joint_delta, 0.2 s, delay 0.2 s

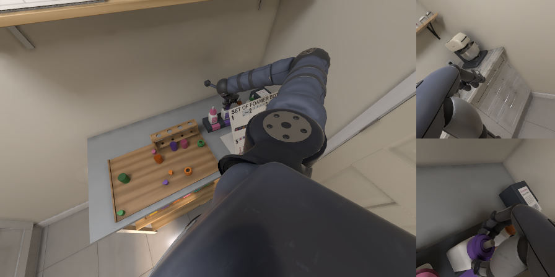R joints 81 89 -113 96 45 -67 113, 377 -643 131, 1 0 -100, 7 -100 0, 34, tips 15 21 124, 24 70 125, 6 69 126, -10 44 56, -22 42 51. L joints 47 110 -47 141 44 -56 78, 428 420 386, 32 11 -94, -88 -32 -34, 96, tips 15 12 123, 21 -106 124, 4 -106 125, -13 -107 122, -28 -104 102. Torso joints 852. Base. Head -54 55. Camera 92 -58 703, 34 -46 -82, -81 -59 0

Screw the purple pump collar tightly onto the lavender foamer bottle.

R503353508298751284793485t503521495i498490498m500490497r500500500l501499501 L499498501501499497500500 B500500500 E500500
